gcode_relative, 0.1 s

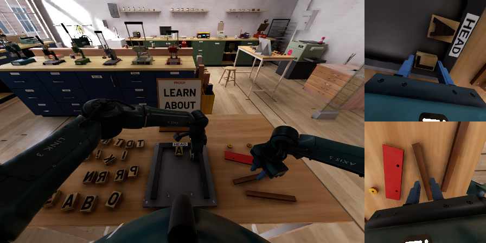R 359 -304 53, 0 0 -100, -98 -21 0, 27. L 471 -60 32, 0 0 -100, 100 1 0, 55. Base. Head 0 40. Camera 114 0 533, 77 0 -64, 0 -100 0

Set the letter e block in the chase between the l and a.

T2 G91 G1 X1.0 Y-0.1 Z4.1
